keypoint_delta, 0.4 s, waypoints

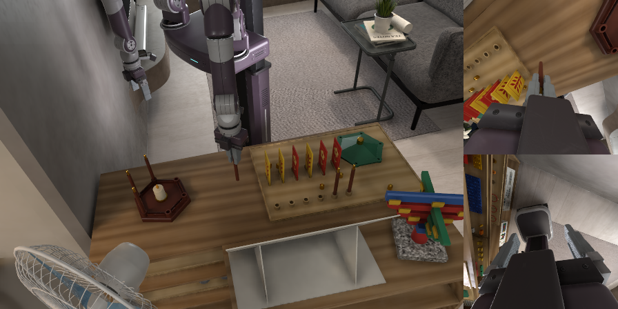R -466 826 1260, -1 100 0, -64 -1 77, 94. L -73 822 823, 1 100 0, -86 1 51, 11. Base. Camera 996, -7 70 71, 100 10 0

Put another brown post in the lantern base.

R500500500500500500500500500 L354503531507500495488501506 B500500500
